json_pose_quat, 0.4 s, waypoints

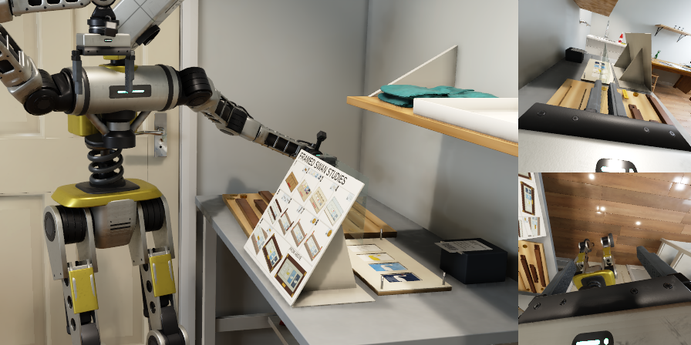R 303 -157 435, 0 0 -100, 0 -100 0, 110. L 181 615 148, 92 -40 -4, -40 -92 0, 13. Base. Camera 1904 -862 600, -80 57 -20, 58 82 3
{"right": {"position": [0.303, -0.157, 0.435], "rotation": [0.000, -1.000, 0.000, 0.000], "gripper": 0.110}, "left": {"position": [0.181, 0.615, 0.148], "rotation": [0.139, 0.707, -0.146, 0.678], "gripper": 0.013}, "base": [0.000, 0.000, 0.000]}

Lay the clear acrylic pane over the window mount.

{"left": {"position": [0.182, 0.614, 0.147], "rotation": [0.143, 0.692, -0.143, 0.693]}}
